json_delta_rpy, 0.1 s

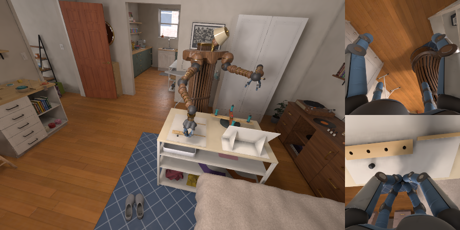R 751 -648 881, 1 -1 -100, 99 11 1, 11, tips 0 -15 177, 15 0 178, 0 16 178, -15 0 178. L 250 662 1080, 0 0 -100, 95 -31 0, 195, tips 0 110 179, 110 0 179, 0 -110 179, -110 0 179. Base. Camera 1699 -1247 1790, -78 34 -53, 37 93 6

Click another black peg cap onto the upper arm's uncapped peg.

{"right": {"position": {"x": 1.6, "y": 22.5, "z": 9.5}, "grip": 0.00}}
